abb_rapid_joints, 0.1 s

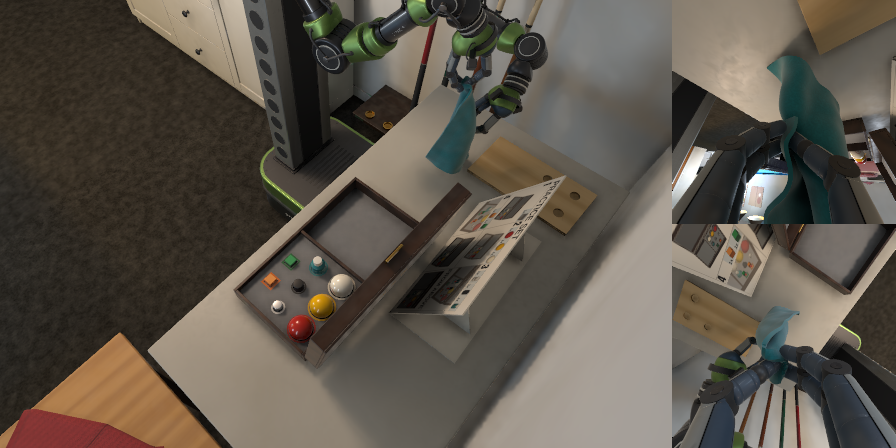R joints -10 27 112 16 -101 163, 594 -100 355, 0 0 -100, -81 -58 0, 0, tips 0 -12 144, 12 4 147, -12 3 147. L joints -8 30 60 52 -73 156, 604 -17 147, -42 -50 -76, 78 -63 -1, 0, tips 0 9 146, 12 -6 148, -12 -5 147. Torso joints 720. Base. Camera 946 -882 1120, -36 36 -86, 74 68 -3
T_ROB_R: MoveAbsJ [-10.1,27.4,111.7,16.4,-101.4,163.4], vmax, fine, tool0;
T_ROB_R: g_MoveTo 0.0;
T_ROB_R: Set_thumb [0.0,-11.8,144.3];
T_ROB_R: Set_index [11.5,3.8,146.6];
T_ROB_R: Set_middle [-11.5,3.5,146.6];
T_ROB_L: MoveAbsJ [-8.3,30.4,59.7,51.9,-73.0,156.2], vmax, fine, tool0;
T_ROB_L: g_MoveTo 0.0;
T_ROB_L: Set_thumb [0.0,9.2,146.4];
T_ROB_L: Set_index [11.5,-5.8,147.7];
T_ROB_L: Set_middle [-11.5,-5.2,147.5];
Set_torso [719.6];
Set_base [0.0,0.0,0.0];

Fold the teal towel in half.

T_ROB_R: MoveAbsJ [-10.0,26.9,110.9,16.3,-100.1,162.9], vmax, fine, tool0;
T_ROB_R: Set_thumb [0.0,6.8,135.3];
T_ROB_R: Set_index [11.5,-12.5,138.1];
T_ROB_R: Set_middle [-11.5,-12.3,138.6];
T_ROB_L: MoveAbsJ [-6.7,25.1,75.6,42.6,-77.6,162.4], vmax, fine, tool0;
T_ROB_L: Set_thumb [0.0,-15.4,132.7];
T_ROB_L: Set_index [11.5,14.8,137.5];
T_ROB_L: Set_middle [-11.5,14.4,137.6];
Set_base [-0.1,0.1,0.0];
